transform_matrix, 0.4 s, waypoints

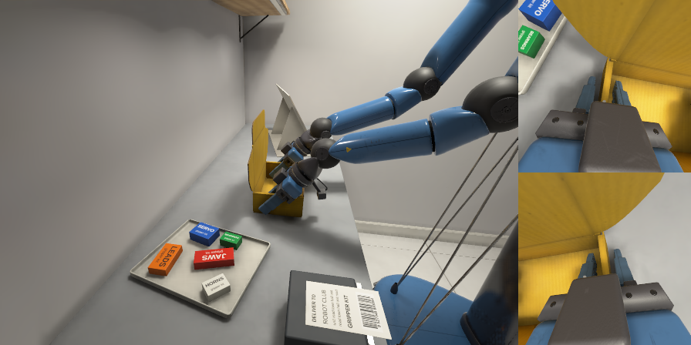R 685 -120 30, 67 0 -74, 0 -100 0, 34. L 683 96 29, 66 0 -75, 1 -100 1, 34. Base. Camera 595 693 423, 16 -89 -44, -98 -18 0
right matrix: 0.743 0.003 0.669 0.685 0.006 -1.000 -0.001 -0.120 0.669 0.005 -0.743 0.030; gripper: 0.034
left matrix: 0.747 0.008 0.665 0.683 0.013 -1.000 -0.002 0.096 0.665 0.010 -0.747 0.029; gripper: 0.034
base: 0.000 0.000 0.000

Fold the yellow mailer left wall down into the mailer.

right matrix: 0.740 0.003 0.672 0.668 0.006 -1.000 -0.002 -0.128 0.672 0.006 -0.740 0.076
left matrix: 0.751 0.009 0.660 0.671 0.010 -1.000 0.002 0.104 0.660 0.005 -0.751 0.075
